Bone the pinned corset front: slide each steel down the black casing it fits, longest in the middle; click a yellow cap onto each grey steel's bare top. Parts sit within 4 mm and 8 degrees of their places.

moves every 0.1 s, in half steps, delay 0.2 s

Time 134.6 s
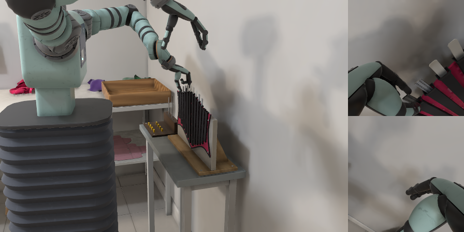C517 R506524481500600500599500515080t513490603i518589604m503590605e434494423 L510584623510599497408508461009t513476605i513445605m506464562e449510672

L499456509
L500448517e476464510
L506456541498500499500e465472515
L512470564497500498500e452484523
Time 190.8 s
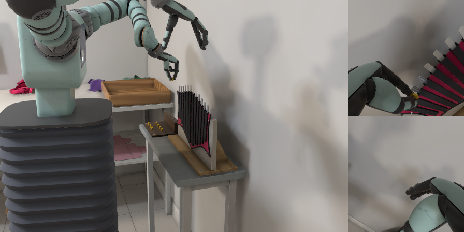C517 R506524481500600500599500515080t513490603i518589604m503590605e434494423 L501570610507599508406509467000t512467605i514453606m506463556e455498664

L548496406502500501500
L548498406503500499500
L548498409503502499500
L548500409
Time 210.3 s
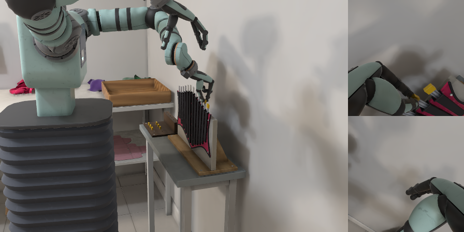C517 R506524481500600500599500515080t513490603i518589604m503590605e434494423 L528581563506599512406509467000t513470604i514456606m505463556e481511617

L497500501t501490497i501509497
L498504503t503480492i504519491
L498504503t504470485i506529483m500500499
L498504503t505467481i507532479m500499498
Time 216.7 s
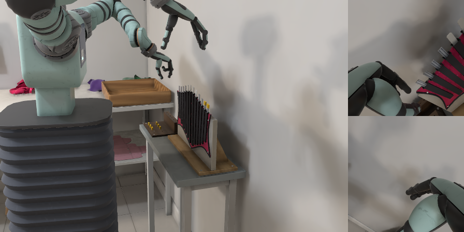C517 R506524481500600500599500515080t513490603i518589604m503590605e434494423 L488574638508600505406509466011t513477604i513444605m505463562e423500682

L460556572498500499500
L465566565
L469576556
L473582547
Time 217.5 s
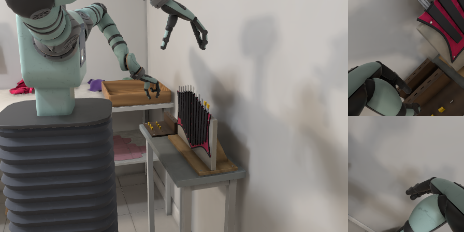C517 R506524481500600500599500515080t513490603i518589604m503590605e434494423 L475605662508600504406509466011t513477604i513444605m505463562e410507685

L494588508
L496578502
L497556501e525544493
L498530499
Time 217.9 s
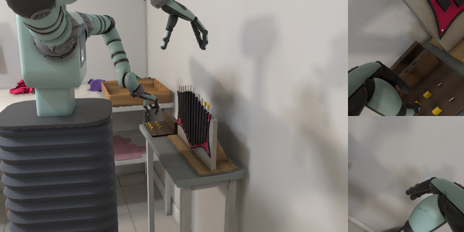C517 R506524481500600500599500515080t513490603i518589604m503590605e434494423 L473628665508600503406509466011t513477604i513444605m505463562e420525685

L498512499
hold
hold
hold
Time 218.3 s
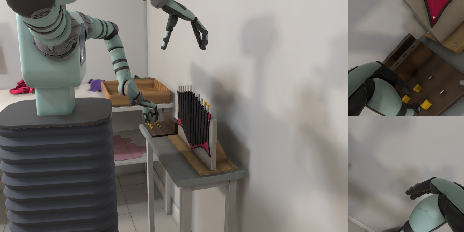C517 R506524481500600500599500515080t513490603i518589604m503590605e434493423 L473633665509600503406509466011t513477604i513444605m505463562e422528684

hold
hold
L499496497
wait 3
L498506499
L498516499
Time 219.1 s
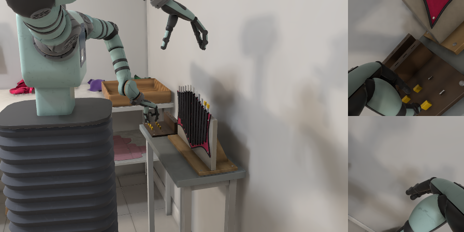C517 R506524481500600500599500515080t513490603i518589604m503590605e434493423 L473633665509600503406509466011t513477604i513444605m505463562e422528684

L498524499
L498528499
L497524501
L498516499
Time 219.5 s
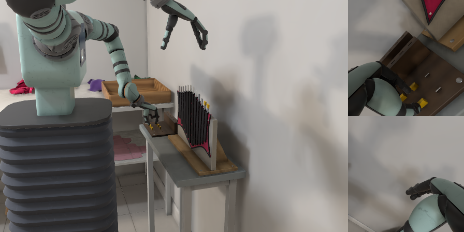C517 R506524481500600500599500515080t513490603i518589604m503590605e434493423 L473637664509600503406509466011t513477604i513444605m505463562e423531684

L498508499
hold
hold
Lt500498500i500502500
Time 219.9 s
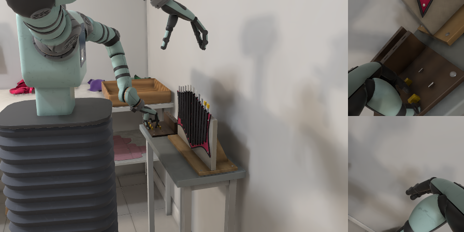C517 R506524481500600500599500515080t513490603i518589604m503590605e434493423 L473641665509600503406509466011t513477604i513444605m505463562e424535683

Lt500496500i500504500
Lt500496500
Lt500496500i500504500
Lt500496500i500504500
Lt500496500i500504500
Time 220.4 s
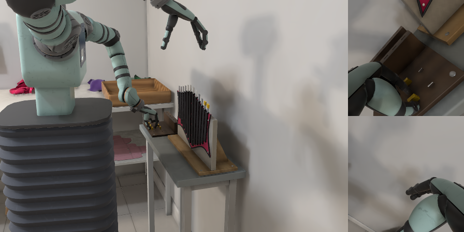C517 R506524481500600500599500515080t513490603i518589604m503590605e434493423 L473641664509600503406509466006t513474604i513447605m505463562e424535683

Lt500496500i501504500
Lt500496500i501505500
Lt500496500
Lt500501500i500505500
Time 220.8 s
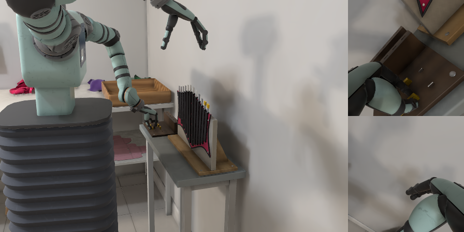C517 R506524481500600500599500515080t513490603i518589604m503590605e434493423 L473641664509600503406509466000t513469604i514452605m505463562e424535683

Lt500497499i500503499
Lt500494498i500505498m500500498
Li501504498m500500497
Lt501490498i501505498
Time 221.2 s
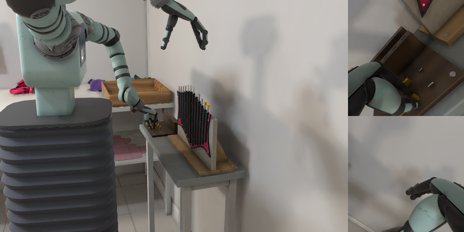C517 R506524481500600500599500515080t513490603i518589604m503590605e434493423 L473641664509600503406509466000t513470605i514456606m505463562e424535683

L497494501t501491498m500500497
L497484501
L498470499m500500497e498472506
L498444499e494456508
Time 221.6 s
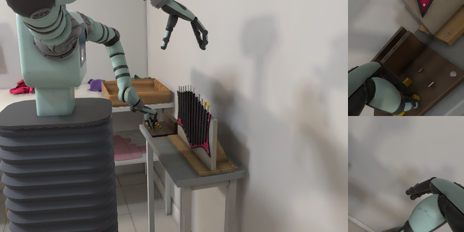C517 R506524481500600500599500515080t513490603i518589604m503590605e434493423 L473640665509600503406509466000t513469605i514456606m505463558e423534683

L500420500
L499406497
L502398494
L504394488
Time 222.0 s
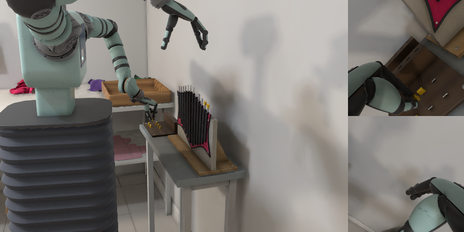C517 R506524481500600500599500515080t513490603i518589604m503590605e434494423 L473624664509600504406509466000t513470605i514456606m505463556e419522685

L507396483
L513398475
L518400466
L522406457502500501500
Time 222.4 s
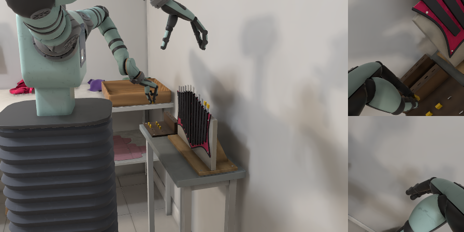C517 R506524481500600500599500515080t513490603i518589604m503590605e434494423 L475602661509600504406510466000t513470605i514456606m505463556e410508685

L525412449e507472493
L532422440
L538430431
L541442424502500501500
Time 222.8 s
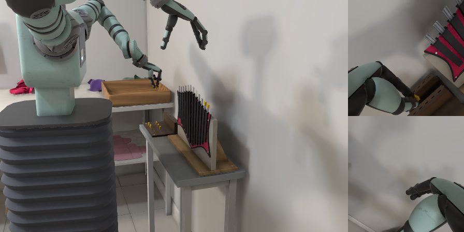C517 R506524481500600500599500515080t513490603i518589604m503590605e434493423 L481583650508600504406509466000t513470605i514456606m505463556e411501684

L543452420
L546462415502500501500e605490468
L547470411e614486455
L547478411503500499500e611490445
